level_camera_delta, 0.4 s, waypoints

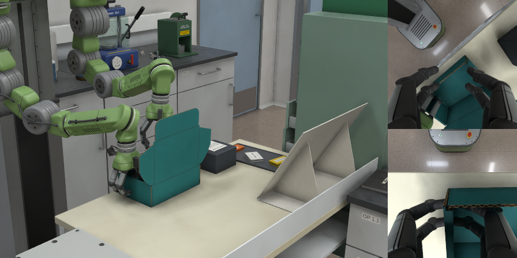R -208 771 1595, 0 100 0, 65 0 76, 4, tips 18 -13 130, 18 7 129, -18 7 129, -18 -14 129. L -123 665 1761, -7 100 -3, 99 7 8, 54, tips 18 35 147, 18 -35 147, -18 -35 146, -18 35 147. Base. Camera 1607, 0 33 94, 100 0 0

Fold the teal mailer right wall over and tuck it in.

R500499500500500500498t500499501 L519502534499520498501t500500500i500500500m500500500r500500500 B500500500
